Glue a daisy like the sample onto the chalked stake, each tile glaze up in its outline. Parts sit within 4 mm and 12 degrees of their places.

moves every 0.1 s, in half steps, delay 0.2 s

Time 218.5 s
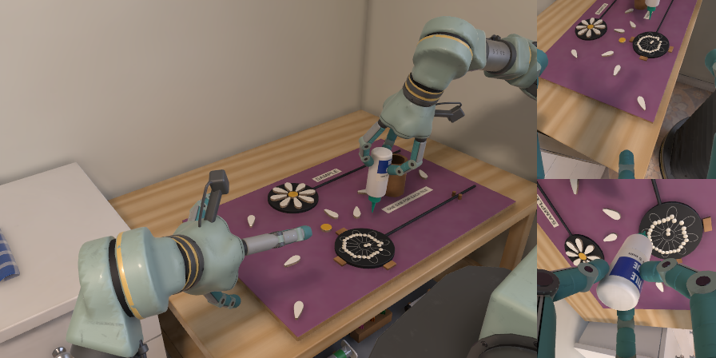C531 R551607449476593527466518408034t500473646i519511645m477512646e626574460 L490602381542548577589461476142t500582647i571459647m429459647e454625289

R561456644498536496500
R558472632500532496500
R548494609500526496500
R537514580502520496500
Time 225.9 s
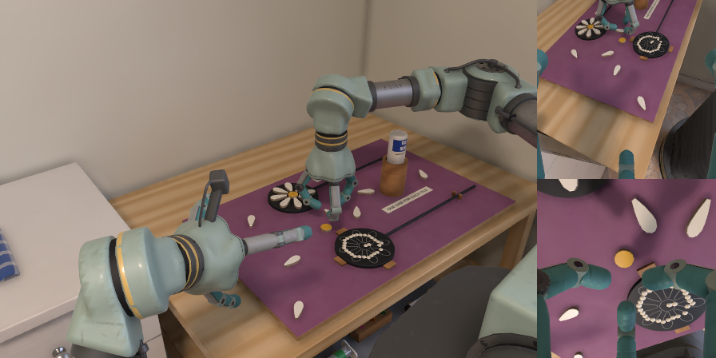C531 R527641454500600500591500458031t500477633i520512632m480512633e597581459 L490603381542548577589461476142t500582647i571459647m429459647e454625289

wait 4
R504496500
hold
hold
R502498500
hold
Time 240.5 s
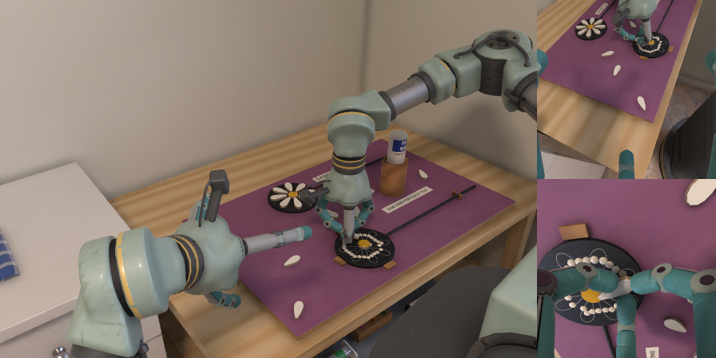C531 R534648444500600500503500600015t500483633i512506633m486508633e600568457 L490602381542548577589461476142t500582647i571459647m429459647e454625289

R502514500
hold
hold
Ri499498498m506494495
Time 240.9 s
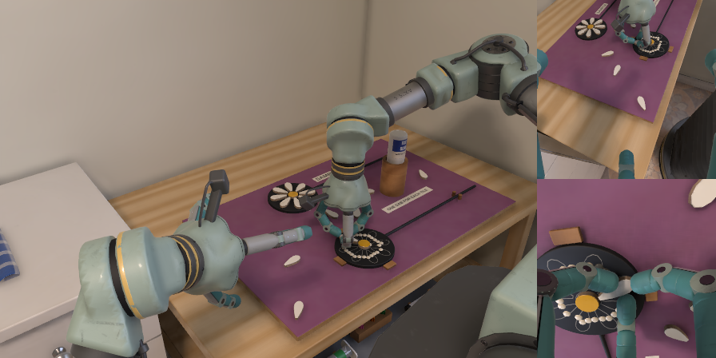C531 R533651444500600500503500600015t500483633i512506633m486508633e599570458 L490603381542548577589461476142t500582647i571459647m429459647e454625289

Rt500506496i498498498m506493495
Rt500507495i497498497m507493494
R502498500
Ri497498498
Rt500507496
hold
Rt500506496m506493495
Rt500503498i499499499m503497498
R502498498t500499500i501500500m499500500
Rt500498500i502501500m498501500
Rt500497500i503502500m497502500
Ri505503500m497502500
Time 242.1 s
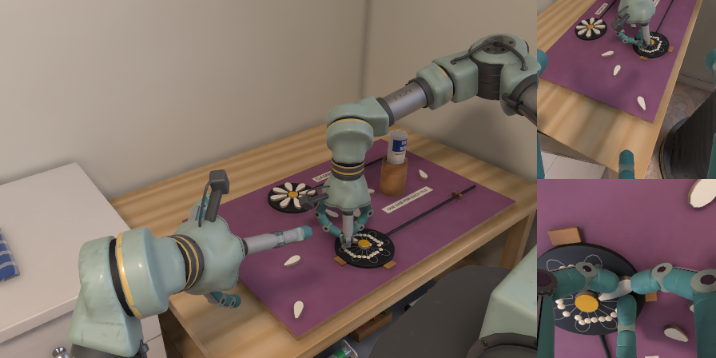C531 R533651444500600500503500600015t500483633i512506632m486508633e599570458 L490603381542548577589461476142t500582647i571459647m429459647e454625289

Ri504503500
hold
hold
R502490498i500501500
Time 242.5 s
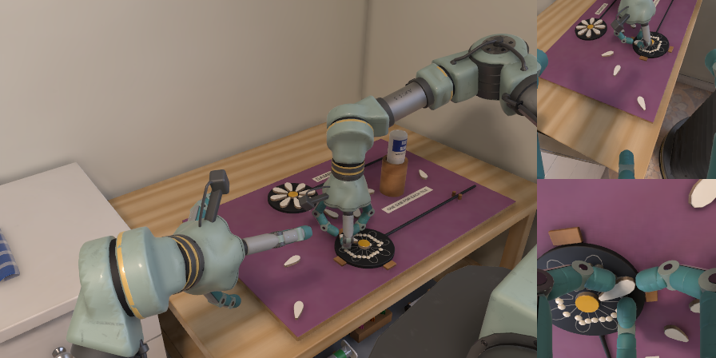C531 R533651444500600500503500600023t500480633i517509632m483510633e599570458 L491602381542548577589461476142t500582647i571459647m429459647e454625289

R502478498
R492456499505508507500
R478436500511520515500
R449426503514546523500
R419428505512574527500
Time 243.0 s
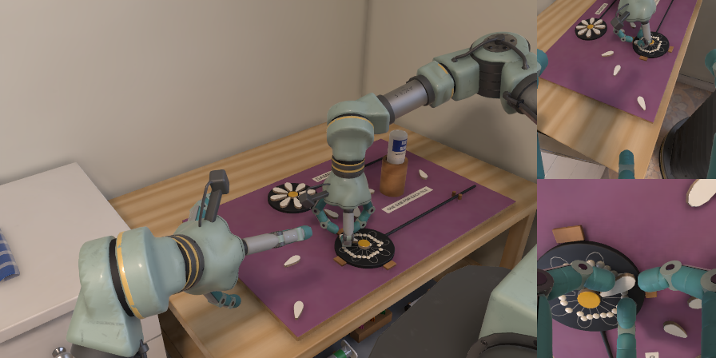C531 R533649444500600500503500600024t500480633i517510632m483510633e600569457 L490603381542548577589461476142t500582647i571459647m429459647e454625289

R401448507502588518500
R399474507490590503500
R417504507483572488500
R441524505482550482500
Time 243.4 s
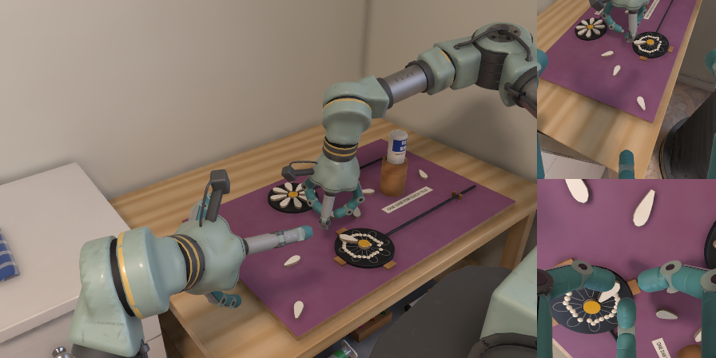C531 R523638445489599508534496594024t500480633i517510632m483510633e596565456 L491602381542548577589461476142t500582647i571459647m429459647e454625289

R468526503485528485500
R488518501
hold
hold
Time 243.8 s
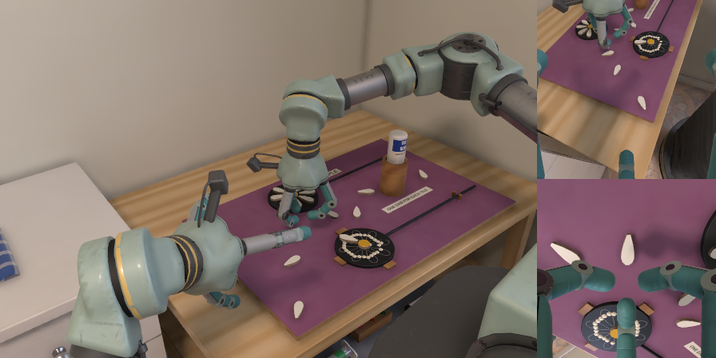C531 R512640446498600502563500578024t500480633i517510632m483510633e582568452 L490603381542548577589461476142t500582647i571459647m429459647e454625289

hold
hold
R500530504
R499558506
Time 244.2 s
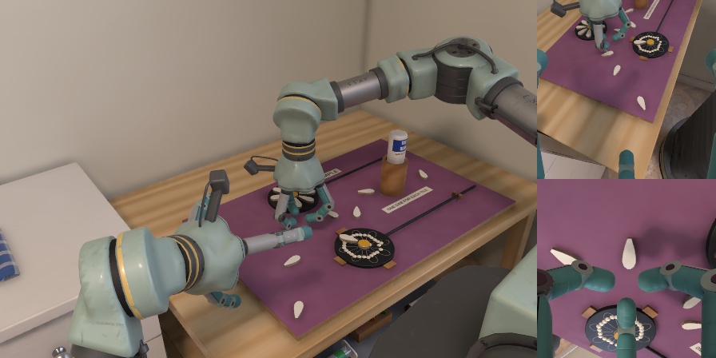C531 R511642446500600500565500576024t500480633i517510632m483510633e581569451 L491602381542548577589461476142t500582647i571459647m429459647e454625289

R499572506
R502560504
R502536502
hold
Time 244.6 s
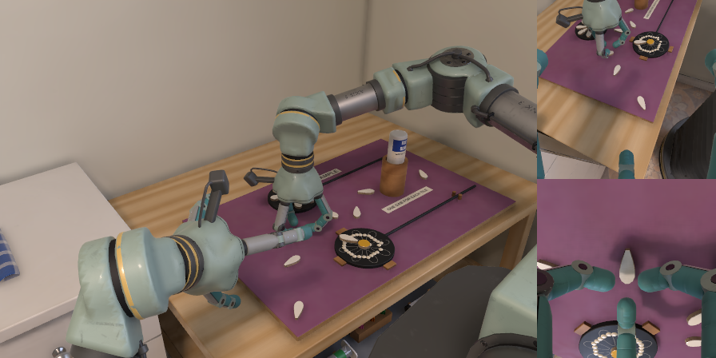C531 R511650447500600500564500576024t500480633i517510632m483510633e580573452 L490603381542548577589461476142t500582647i571459647m429459647e454625289

hold
hold
hold
Rt500504500i497498500m504498500
Rt500505500i496498500m505497500
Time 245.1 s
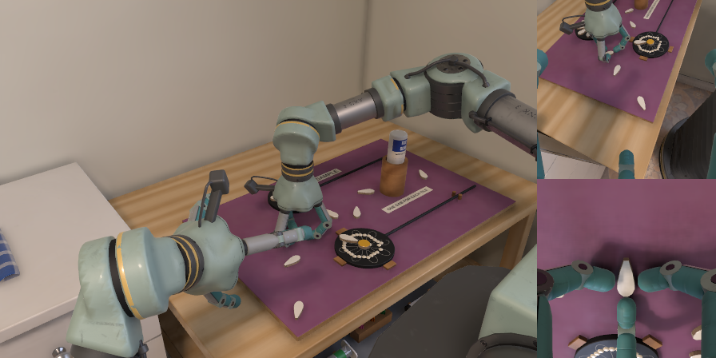C531 R511653447500600500565500576024t500480633i517510632m483510633e579576452 L490602381542548577589461476142t500582647i571459647m429459647e454625289

Rt500505500i496498500
Rt500504500i496497500m505497500
Rt500499499i500499499m501499499
Rt500501498i497498497m504498497
